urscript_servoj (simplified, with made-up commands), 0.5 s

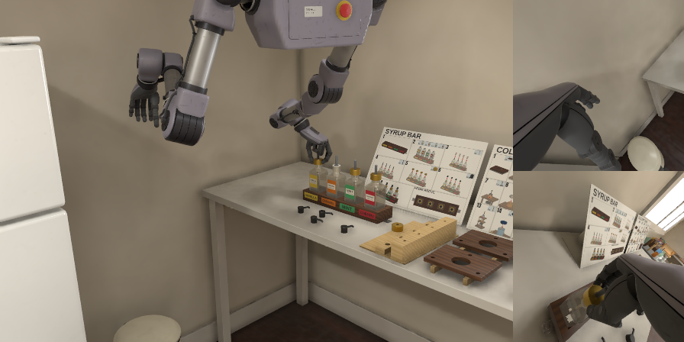R joints 25 -6 44 -30 -97 141, 443 -308 165, 1 0 -100, -68 -73 -1, 30, tips 15 24 124, 22 70 125, 5 67 124, -12 43 56, -28 40 51. L joints -5 20 128 15 -84 13, 430 331 396, 0 0 -100, -100 0 0, 96, tips 15 12 123, 26 -105 124, 5 -106 125, -16 -106 122, -40 -102 103. Torso joints 732. Base. Camera -1183 706 703, 87 -40 -29, -43 -90 -4
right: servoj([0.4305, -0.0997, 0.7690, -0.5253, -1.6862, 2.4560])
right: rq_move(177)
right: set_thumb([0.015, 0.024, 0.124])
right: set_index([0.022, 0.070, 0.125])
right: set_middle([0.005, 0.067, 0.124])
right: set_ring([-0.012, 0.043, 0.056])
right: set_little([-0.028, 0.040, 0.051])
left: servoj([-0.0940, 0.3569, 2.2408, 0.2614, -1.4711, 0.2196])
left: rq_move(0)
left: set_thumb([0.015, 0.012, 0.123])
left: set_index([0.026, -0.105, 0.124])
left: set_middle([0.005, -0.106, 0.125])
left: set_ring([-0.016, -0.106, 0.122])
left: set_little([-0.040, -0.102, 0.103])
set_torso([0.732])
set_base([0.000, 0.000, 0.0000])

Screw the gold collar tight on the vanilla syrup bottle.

right: servoj([0.5493, -0.0638, 0.6051, -0.3395, -1.7403, 2.7021])
right: rq_move(217)
right: set_thumb([0.019, 0.050, 0.116])
right: set_index([0.022, 0.056, 0.122])
right: set_middle([0.005, 0.057, 0.121])
right: set_ring([-0.012, 0.042, 0.056])
left: servoj([-0.0926, 0.3572, 2.2405, 0.2628, -1.4728, 0.2199])
set_base([0.000, 0.000, -0.0003])
